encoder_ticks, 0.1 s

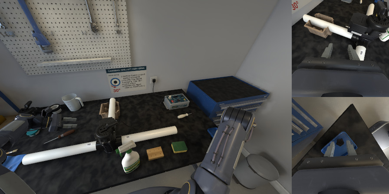R joints 45 49 -30 56 15 62 -118, 350 -699 45, 0 0 -100, -78 62 0, 38. L joints 37 49 12 54 28 80 71, 598 351 190, 27 -78 -57, -95 -32 0, 50. Torso joints 577. Base. Camera 58 -20 745, 78 -18 -61, -23 -97 0
2556,2602,1705,2685,2217,2748,700,38,2464,2601,2184,2668,2371,2960,2860,50,577,0,0,2048

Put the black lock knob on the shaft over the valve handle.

2561,2615,1710,2682,2218,2737,697,38,2464,2601,2184,2668,2371,2960,2860,50,577,0,0,2048
